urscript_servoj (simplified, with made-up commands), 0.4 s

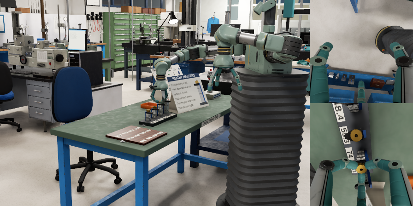R joints 85 23 -104 60 -112 88 -90, 622 -190 93, 0 0 -100, 20 -98 0, 20, tips 0 -18 132, 16 8 131, -15 9 132. L joints 113 71 -101 106 -122 122 -97, 425 420 303, 0 0 -100, 0 -100 0, 142, tips 0 82 147, 71 -41 147, -71 -41 147. Torso joints 430. Base. Camera 947 2000 582, -13 -97 -22, -99 13 1
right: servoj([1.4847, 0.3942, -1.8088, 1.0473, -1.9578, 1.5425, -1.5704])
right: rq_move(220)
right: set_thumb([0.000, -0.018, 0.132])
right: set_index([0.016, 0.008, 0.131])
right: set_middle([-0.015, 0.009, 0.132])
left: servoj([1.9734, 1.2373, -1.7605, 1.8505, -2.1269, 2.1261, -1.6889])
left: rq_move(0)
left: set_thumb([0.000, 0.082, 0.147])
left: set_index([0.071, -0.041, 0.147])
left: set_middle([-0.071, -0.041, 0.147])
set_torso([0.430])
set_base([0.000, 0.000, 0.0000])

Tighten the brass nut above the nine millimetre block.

right: servoj([1.4442, 0.3980, -1.7169, 1.0411, -2.0549, 1.6048, -0.4425])
right: rq_move(247)
right: set_thumb([0.000, -0.012, 0.129])
right: set_index([0.007, 0.004, 0.126])
right: set_middle([-0.007, 0.004, 0.126])
left: servoj([1.9726, 1.2369, -1.7607, 1.8493, -2.1267, 2.1254, -1.6892])
set_base([0.000, 0.000, -0.0003])
